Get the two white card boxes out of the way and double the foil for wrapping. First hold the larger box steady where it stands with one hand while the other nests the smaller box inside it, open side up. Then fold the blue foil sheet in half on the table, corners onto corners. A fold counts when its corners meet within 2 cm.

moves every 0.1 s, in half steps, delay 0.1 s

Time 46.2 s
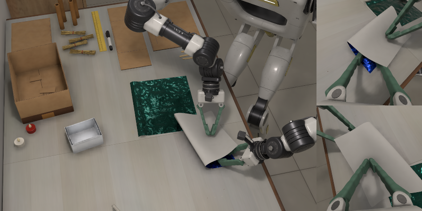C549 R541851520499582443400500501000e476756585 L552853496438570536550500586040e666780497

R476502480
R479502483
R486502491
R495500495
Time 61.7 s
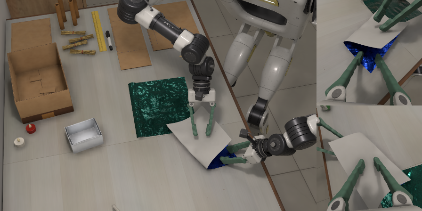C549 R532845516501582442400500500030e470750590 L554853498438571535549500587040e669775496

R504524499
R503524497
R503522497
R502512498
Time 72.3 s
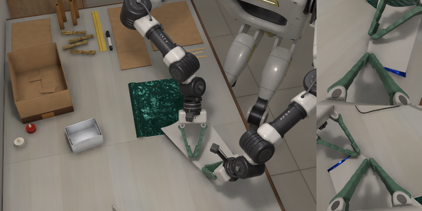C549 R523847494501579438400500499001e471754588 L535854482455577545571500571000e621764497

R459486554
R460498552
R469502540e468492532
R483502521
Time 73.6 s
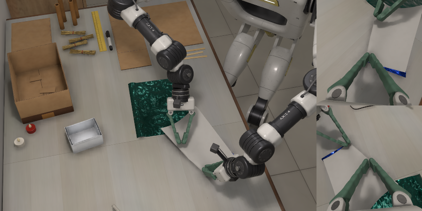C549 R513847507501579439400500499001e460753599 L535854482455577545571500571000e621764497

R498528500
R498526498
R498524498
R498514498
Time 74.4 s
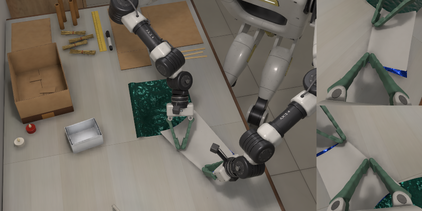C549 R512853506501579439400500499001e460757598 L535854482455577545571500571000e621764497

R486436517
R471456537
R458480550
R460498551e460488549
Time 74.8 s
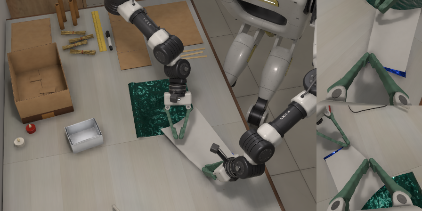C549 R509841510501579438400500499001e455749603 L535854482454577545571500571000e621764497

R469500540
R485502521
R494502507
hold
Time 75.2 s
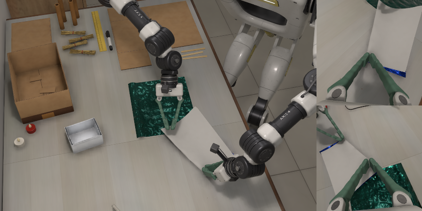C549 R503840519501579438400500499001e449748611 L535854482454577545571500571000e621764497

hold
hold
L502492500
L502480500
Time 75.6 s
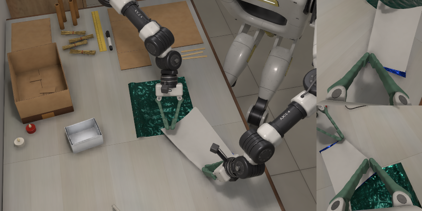C549 R503841519501579439400500499001e449748612 L535854482455577545571500571000e621764497

L500468498
R500500500 L498458500
L500446502
L500438500
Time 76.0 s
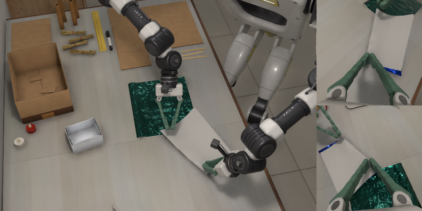C549 R502841519501579439400500499001e449748611 L535847482455577545571500571000e623760496

L500446498
L500460502
L500480502
L500492500
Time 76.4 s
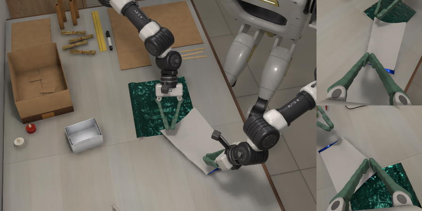C549 R503841519501579439400500499001e449748611 L535836482455577545571500571000e626754494

hold
hold
hold
R509498504500490500510
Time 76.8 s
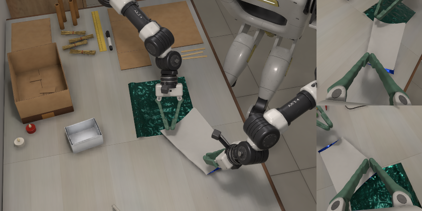C549 R502841519501579439400500499001e449748611 L535836482455577545571500571000e626753494

R521498509498480500527
R528498514498472500500
R535498518498468500540
R537496518498464500530
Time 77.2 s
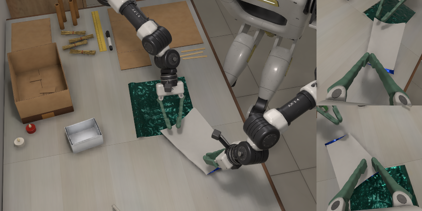C549 R506840521509579439401500486016e447748614 L535836482455577545571500571000e626753494

R537496518498462498535e487500522
R537496518497462497500e490496518
R537498518496464499520e493500513
R535506518498466500500
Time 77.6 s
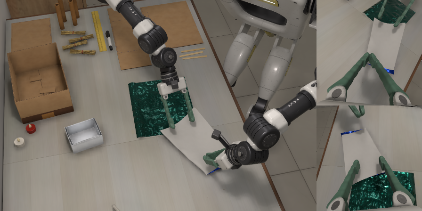C549 R515840525528577443410500457067e445748618 L535836482455577545571500571000e626753494

R531514517500472498508
R518528510500482498500
R507538504
R503544503
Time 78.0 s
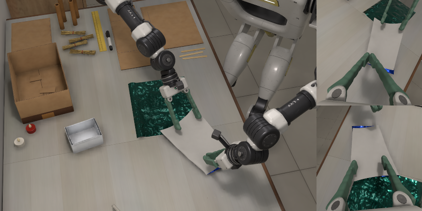C549 R520843528537577448418500442080e445750619 L535836482455577545571500571000e626753495

R502542500
R500542500
R498536500
R498522500
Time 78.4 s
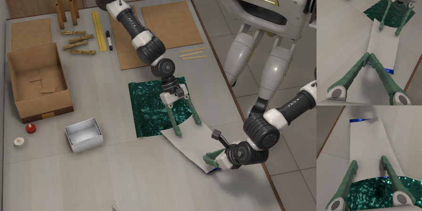C549 R521853528538577448419501442080e445757618 L535836482455577545571500571000e626753495

hold
R500510502500500500493
hold
hold
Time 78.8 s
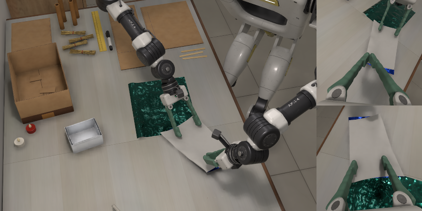C549 R521853528538576447419500442080e445759618 L535836482455577545571500571000e626753495

hold
hold
hold
R498512502502500500494
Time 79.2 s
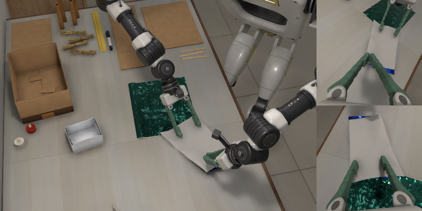C549 R521853528538576447419500442075e445759618 L535836482455577545571500571000e626753495

hold
hold
hold
R498512502502500500493
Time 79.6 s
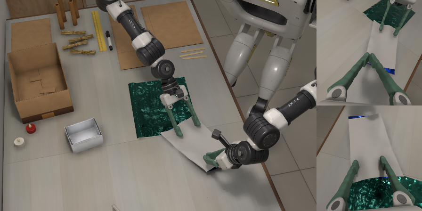C549 R521853528538576447419500441070e445759618 L535836482455577545571500571000e626753495

hold
hold
hold
R498512502502500502494
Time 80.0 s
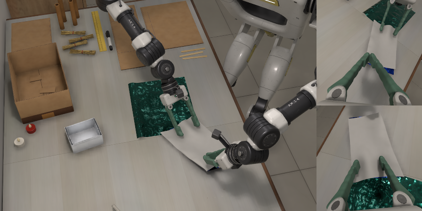C549 R521853528538576448419500441065e445759618 L535836482455577545571500571000e626753495

hold
hold
hold
R496512501500502500494
hold
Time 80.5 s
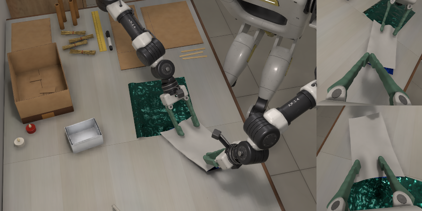C549 R521853528538576448419500441060e445759618 L535836482455577545571500571000e626753495

hold
R498512502502500502500
R498512502502500502493e504496493
hold
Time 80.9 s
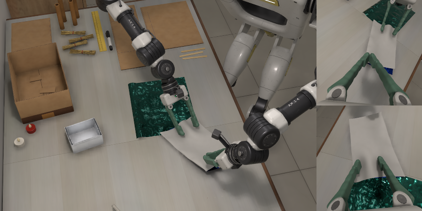C549 R521853528539576447419500441055e445759618 L535836482455577545571500571000e626753495

R496512501502500500490
R496512501502500500490
R498512502502500502504
hold
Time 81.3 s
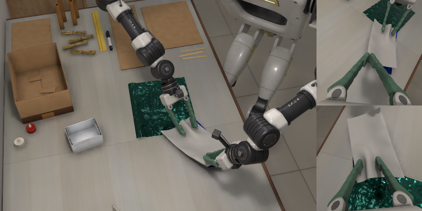C549 R521853528539576448419501441042e445758618 L535836482455577545571500571000e626753495

R498512502502502500497
hold
hold
hold
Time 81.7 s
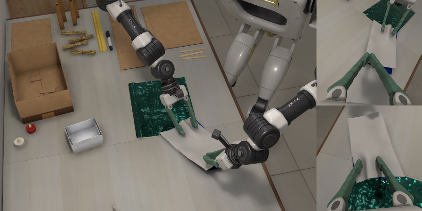C549 R521853528538576448419500442046e446758618 L535836482455577545571500571000e626753495

hold
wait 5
R499508504502500500508
R499502504
R500490502500500500517
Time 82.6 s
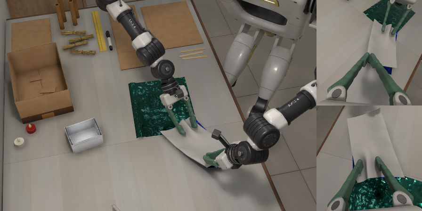C549 R521853528538576448419501441041e445758618 L535836482455577545571500571000e626753495

R500476500
R498458500500500502521
R500444500
R500444500500500500514
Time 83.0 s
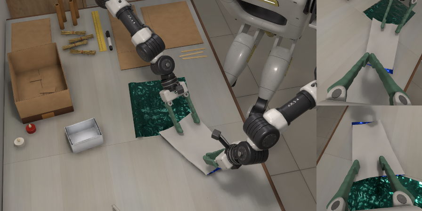C549 R521847528538576448419500441072e445755618 L535836482455577545571500571000e626753495

R500456500
R500474500
R500488500
Re503492497
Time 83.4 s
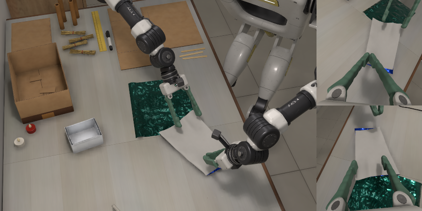C549 R521839528538576448419500441080e444749620 L535836482455577545571500571000e626753495

hold
hold
R500502500
hold
hold
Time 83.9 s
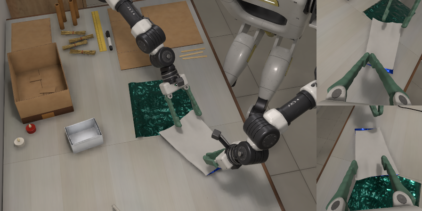C549 R521839528538576448419500441080e444748619 L535836482455577545571500571000e626753495

hold
hold
R485496511500508500500
R468490526498518500500
R452486539497526497500
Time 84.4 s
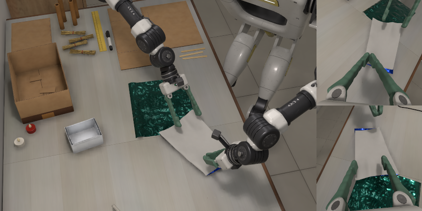C549 R520838529537576447418500443080e443748621 L535836482455577545571500571000e626753495

R443488545497532497500e471496565
R438496548496534499500
R438504550496534499500
R438510550496534499500
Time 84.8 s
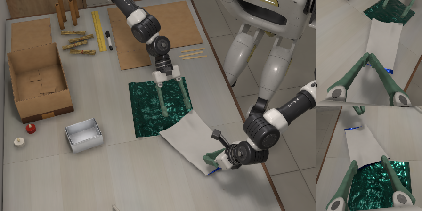C549 R508836538525574438407500463080e437748634 L535836482455577545571500571000e626753495

R440514548496532499500
R452512541496526499500e489510551
R465510529498520500500e492506535
R480504514
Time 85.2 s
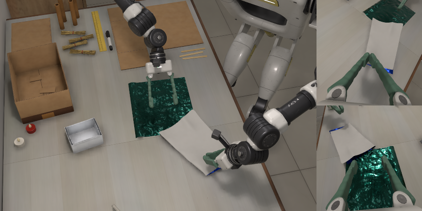C549 R497838547512572432401500483080e434752648 L535836482455577545571500571000e626753495

hold
R500502500500500500500
hold
hold
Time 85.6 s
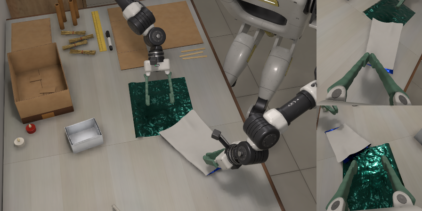C549 R493839550507572431401500490080e433752651 L535836482455577545571500571000e626753495

R502502482502500500488
R504504462504500501467
R509508443506500499500
R509510432506500499460
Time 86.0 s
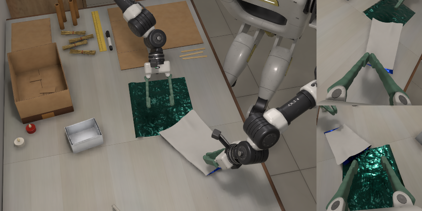C549 R494840546507573432401500490070e434752646 L535836482455577545571500571000e626753495

R509510430508500502469
R509510430508500502465e531484417
R510510428508500502500
R508514434506500501486
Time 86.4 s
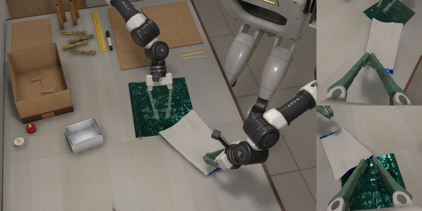C549 R495842533507576435401501489021e439750629 L535836482455577545571500571000e626753495

R507528452504500501500
R504542474
R502542490
R500534500500502500500
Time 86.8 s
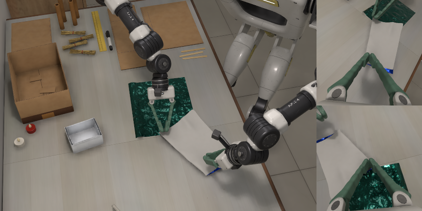C549 R497848521507579439401500489000e445752618 L535836482455577545571500571000e626753494

R500528502
R500526500500500500500
R500518500
R500504502
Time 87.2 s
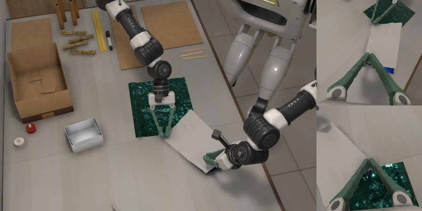C549 R497854521506579439400500490000e446757617 L535836482455577545571500571000e626753494

R500488502e500484498
R500468498
R514456483
R527462471
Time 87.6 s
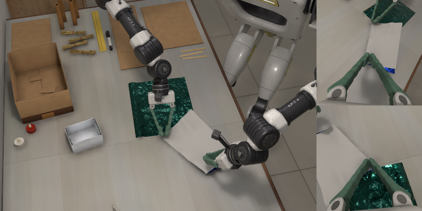C549 R497851520507579439401500490000e445754617 L535836482455577545571500571000e626753495

R533486464
R528512467
R515528481
R506530493
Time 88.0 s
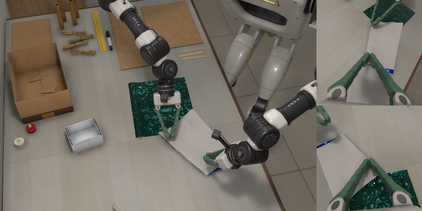C549 R503848514507579439401500490000e450753610 L535836482455577545571500571000e626753495

R500530500
R500528500
R500520500
hold
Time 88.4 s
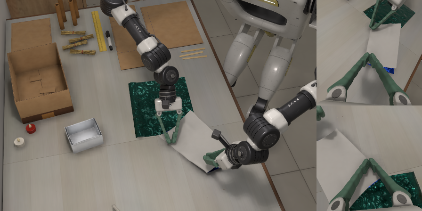C549 R504854513507579439401500490000e451758609 L535836482455577545571500571000e626753495

hold
hold
hold
hold
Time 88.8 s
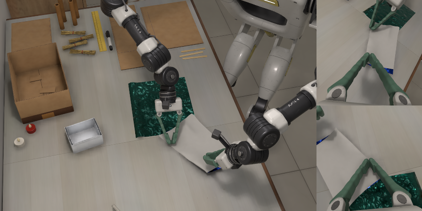C549 R504854513507579439401500490000e451758609 L535836482455577545571500571000e626753495

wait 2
R500484502e500482498
R502462502500498500510e495468503
R507446506498490500500e492462510
R513448515500480500521
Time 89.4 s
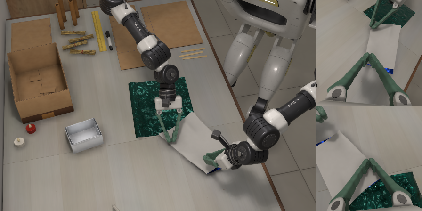C549 R504850513507579439401500489000e451755609 L535836482455577545571500571000e626753495

R516460520498472500500
R520476523498468500512
R519488525498466498500
R521490523498466498516
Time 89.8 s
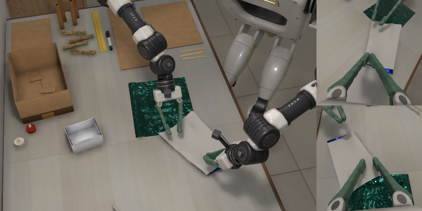C549 R507842517518578440404500471029e447749614 L535836482455577545571500571000e626753494

R520490523498466500500
R520490523498468500510
R514492520498476498500
R511496513498482498500
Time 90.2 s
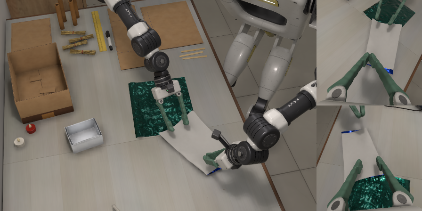C549 R512840522533577445414500449050e444748619 L535836482455577545571500571000e626753494

R505498507
R502500502500496500500
hold
hold
